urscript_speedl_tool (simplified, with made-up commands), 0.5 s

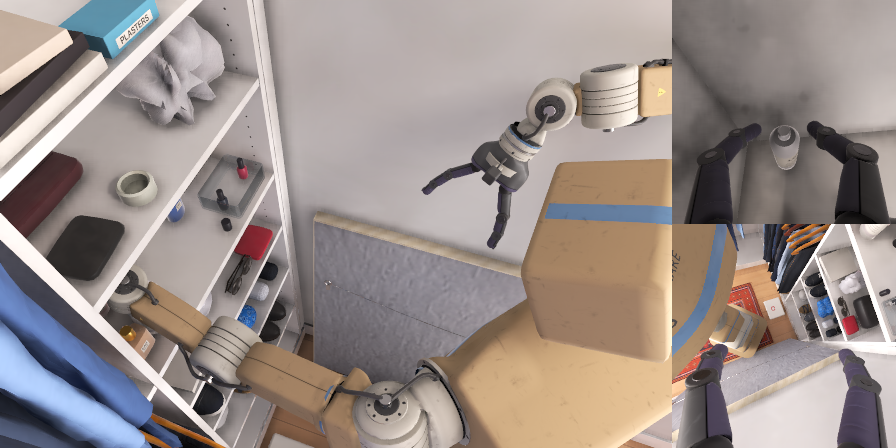R 226 640 491, -40 90 -18, -72 -19 66, 126, tips 0 -74 146, 0 74 147. L -596 767 448, -79 52 31, 36 0 93, 53, tips 0 35 146, 0 -34 147. Camera 2033, 0 81 59, 100 0 0

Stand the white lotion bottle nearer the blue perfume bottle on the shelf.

right: speedl(in_tool([0.000, 0.000, 0.000, 0.00, 0.00, 0.00]), a=5)
right: rq_move(0)
right: set_thumb([0.000, 0.000, 0.000])
right: set_index([0.000, 0.000, 0.000])
left: speedl(in_tool([-0.023, 0.001, 0.007, -0.01, -0.12, 0.00]), a=5)
left: rq_move(148)
left: set_thumb([0.000, 0.000, 0.000])
left: set_index([0.000, 0.000, 0.000])
